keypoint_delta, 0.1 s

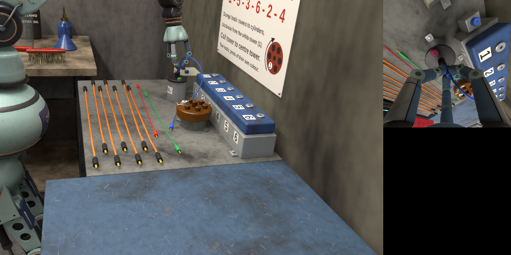R -15 406 1436, 19 97 -15, 69 -25 -68, 8, tips 0 -10 145, 11 5 145, -13 5 145. Base. Camera 552, 4 42 91, 100 -8 0

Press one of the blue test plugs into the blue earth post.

R499489500508498494497502506t500504498i493498497m508496496 B500500500
